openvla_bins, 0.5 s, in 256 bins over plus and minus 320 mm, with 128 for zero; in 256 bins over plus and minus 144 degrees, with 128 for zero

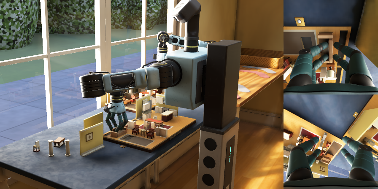R 117 -117 2195, -2 96 27, -4 26 -96, 57, tips 19 -36 131, 19 37 131, -19 36 131, -19 -36 131. L -121 160 1789, -2 97 25, -84 -15 52, 12, tips 19 14 131, 19 -14 131, -19 -14 131, -19 14 130. Base. Camera 671, 1 -96 -27

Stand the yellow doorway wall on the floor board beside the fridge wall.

128 128 128 128 128 128 130 128 128 128 128 128 128 128 128 128 128 128 128 125 115 123 128 128 128 35 128 129 128 128 128 128 128 127 128 128 129 128 128 128 128
